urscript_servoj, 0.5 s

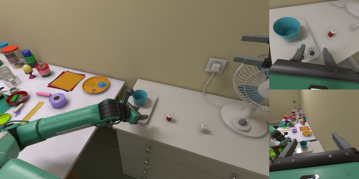R joints 52 32 -17 94 102 -69 132, 675 -166 407, 29 94 -15, 94 -26 22, 110. L joints 30 48 -50 126 -151 57 32, 552 140 76, 64 -42 -64, -54 -84 0, 56. Torso joints 628. Camera 134 28 625, 70 25 -68, 33 -94 0
servoj([0.9077, 0.5562, -0.2910, 1.6446, 1.7858, -1.2095, 2.2960]) # right
rq_move(0) # right
servoj([0.5152, 0.8337, -0.8721, 2.1937, -2.6301, 0.9971, 0.5630]) # left
rq_move(126) # left
set_torso([0.628])

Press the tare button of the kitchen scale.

servoj([0.5036, 0.8246, -0.8835, 2.1631, -2.6334, 0.9685, 0.5431]) # left
rq_move(222) # left
